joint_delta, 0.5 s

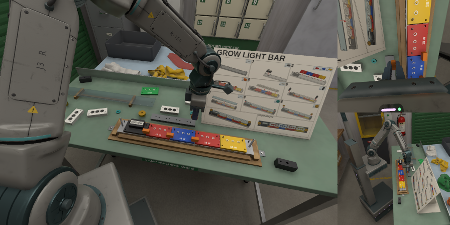R joints 38 36 -48 109 35 50 26, 191 -458 73, 0 0 -100, -77 64 -1, 11. Torso joints 495. Base. Camera -132 -162 509, 62 -35 -71, -48 -88 1

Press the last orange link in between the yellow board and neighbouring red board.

R626493485501495512364489 B500500500
